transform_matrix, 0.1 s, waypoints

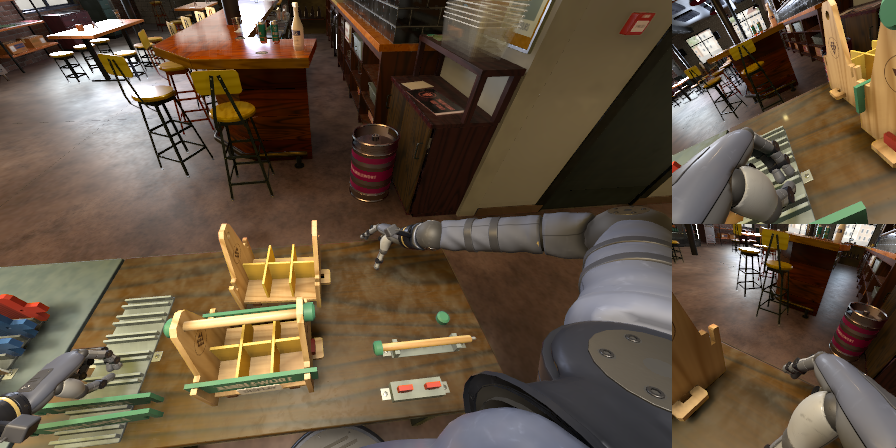R 540 -310 105, 9 44 -89, 99 -15 3, 96, tips 15 -12 123, 24 105 124, 7 106 126, -10 41 66, -21 39 59. L 439 369 114, 9 -29 -95, -96 23 -16, 4, tips 16 -40 121, 23 -60 124, 6 -58 123, -10 -41 63, -21 -39 57. Base. Camera 126 -30 723, 65 -26 -72, -37 -93 0
right matrix: 0.121 0.988 0.093 0.540 0.884 -0.150 0.443 -0.310 0.452 0.028 -0.892 0.105; gripper: 0.096; thumb: 0.015 -0.012 0.123; index: 0.024 0.105 0.124; middle: 0.007 0.106 0.126; ring: -0.010 0.041 0.066; little: -0.021 0.039 0.059
left matrix: -0.260 -0.962 0.089 0.439 -0.931 0.225 -0.286 0.369 0.255 -0.157 -0.954 0.114; gripper: 0.004; thumb: 0.016 -0.040 0.121; index: 0.023 -0.060 0.124; middle: 0.006 -0.058 0.123; ring: -0.010 -0.041 0.063; little: -0.021 -0.039 0.057
base: 0.000 0.000 0.000

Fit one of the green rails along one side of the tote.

right matrix: 0.119 0.989 0.092 0.540 0.882 -0.148 0.447 -0.309 0.456 0.028 -0.890 0.106; thumb: 0.016 -0.011 0.124; index: 0.025 0.106 0.124; middle: 0.006 0.106 0.126
left matrix: -0.258 -0.962 0.089 0.431 -0.933 0.224 -0.282 0.378 0.252 -0.155 -0.955 0.112; gripper: 0.020; thumb: 0.015 -0.029 0.124; index: 0.024 -0.064 0.125; middle: 0.006 -0.064 0.125; ring: -0.010 -0.041 0.066; little: -0.021 -0.039 0.060
base: 0.000 0.000 0.001
